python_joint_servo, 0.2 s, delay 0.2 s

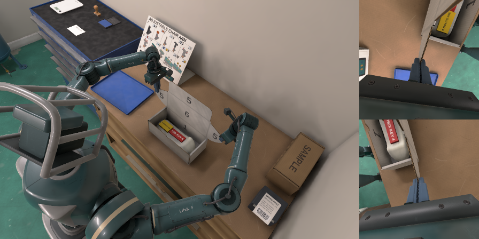R joints 92 35 -84 60 -75 88 -61, 595 -212 989, 0 33 -94, 100 -4 -1, 2. L joints 91 33 -81 64 -87 95 -54, 586 219 988, 0 -13 -99, -100 -8 1, 2. Torso joints 368. Base. Camera 43 -411 1845, 46 38 -80, 70 -71 5
right.servo_j([1.603, 0.610, -1.474, 1.055, -1.306, 1.532, -1.071])
right.gripper.move(0.002)
left.servo_j([1.585, 0.576, -1.414, 1.118, -1.516, 1.656, -0.939])
left.gripper.move(0.002)
torso.move(0.368)
base.move(0.000, 0.000, 0.000)

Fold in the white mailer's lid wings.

right.servo_j([1.621, 0.791, -1.522, 1.474, -1.412, 1.348, -0.414])
right.gripper.move(0.000)
left.servo_j([1.571, 0.685, -1.417, 1.399, -1.551, 1.598, -0.341])
left.gripper.move(0.000)
torso.move(0.372)
